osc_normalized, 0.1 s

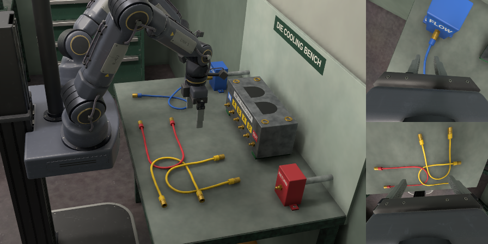R 414 -164 224, 0 0 -100, 0 -100 0, 110. L 566 370 99, 32 13 -94, 36 -93 0, 36. Base. Camera 42 -1366 1034, 22 80 -56, 97 -25 3

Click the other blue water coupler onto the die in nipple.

[0.000, 0.000, 0.000, 0.000, 0.000, 0.000, -1.00, -0.094, -0.009, -0.009, 0.000, -0.001, 0.251, 0.28, 0.000, 0.000, 0.000]
